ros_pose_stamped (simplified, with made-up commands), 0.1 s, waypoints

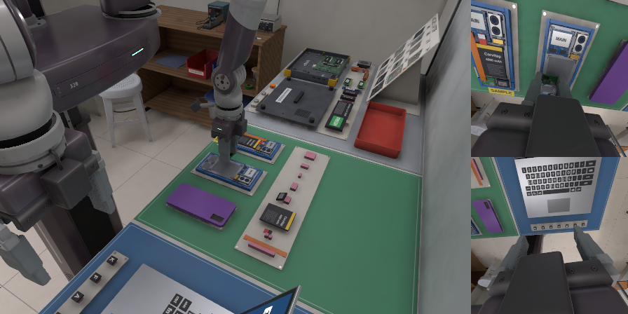R 299 -286 1066, 0 0 -100, 0 -100 0, 94. L 309 177 853, 0 0 -100, -10 -99 0, 31. Base. Camera 550 -417 1362, -27 73 -63, 93 37 2
right_pose: {position: {x: 0.2993, y: -0.2858, z: 1.0657}, orientation: {x: -1.000, y: 0.000, z: 0.001, w: 0.001}}
right_gripper: {position: 0.0940}
left_pose: {position: {x: 0.3092, y: 0.1768, z: 0.8530}, orientation: {x: 0.999, y: -0.052, z: 0.002, w: 0.001}}
left_gripper: {position: 0.0314}
base: {forward: 0.0000, left: 0.0000, turn_left: 0.000}

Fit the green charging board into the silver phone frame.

right_pose: {position: {x: 0.3000, y: -0.2859, z: 1.0654}, orientation: {x: -1.000, y: 0.000, z: 0.000, w: 0.000}}
left_pose: {position: {x: 0.2724, y: 0.1804, z: 0.8467}, orientation: {x: 0.999, y: -0.053, z: 0.001, w: 0.001}}
left_gripper: {position: 0.0291}
base: {forward: 0.0003, left: -0.0007, turn_left: -0.001}
